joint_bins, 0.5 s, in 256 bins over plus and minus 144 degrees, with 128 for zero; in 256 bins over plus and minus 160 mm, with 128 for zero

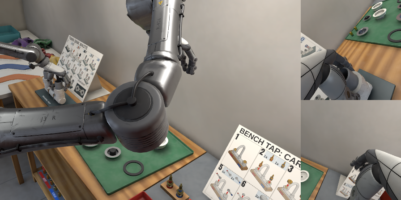R joints 88 54 -47 89 -111 95 -131, 668 -141 489, 0 0 -100, 100 0 0, 104, tips 9 -10 133, 25 112 135, 7 113 135, -11 113 131. L joints -27 83 4 111 83 -36 -10, 438 590 110, -1 0 -100, -94 33 1, 49, tips 13 -17 134, 26 -82 136, 6 -82 135, -11 -44 64. Torso joints 846. Base. Camera 239 -785 843, 42 75 -51, 88 -46 5

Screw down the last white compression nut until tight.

128 128 128 128 128 128 128 255 128 128 128 128 128 128 128 128 128 128 128 128 150 122 122 110 149 91 73 83 128 128 128 128 128 128 128 128 128 128 127 126 129 128 128 128
